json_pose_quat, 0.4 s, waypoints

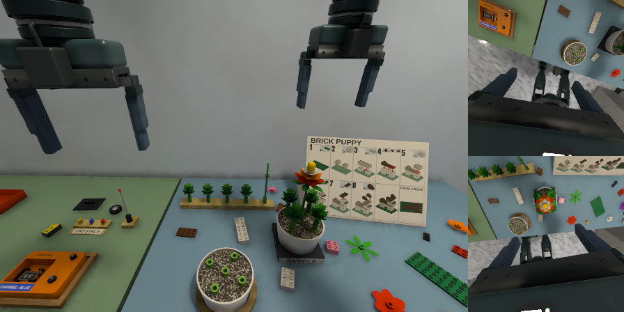R 492 -229 444, 0 0 -100, 0 -100 0, 110. L 387 159 416, 0 0 -100, 0 -100 0, 110. Base. Head -5 27. Camera 122 -7 524, 88 -8 -46, -9 -100 0
{"right": {"position": [0.492, -0.229, 0.444], "rotation": [0.000, 1.000, -0.001, -0.001], "gripper": 0.110}, "left": {"position": [0.387, 0.159, 0.416], "rotation": [0.001, 1.000, 0.001, 0.000], "gripper": 0.110}, "base": [0.000, 0.000, 0.000], "head": [-0.086, 0.477]}

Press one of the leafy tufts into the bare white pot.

{"right": {"position": [0.491, -0.230, 0.444], "rotation": [0.000, 1.000, -0.001, 0.001]}, "left": {"position": [0.385, 0.158, 0.417], "rotation": [0.000, 1.000, 0.001, 0.001]}, "base": [0.021, 0.010, 0.004]}
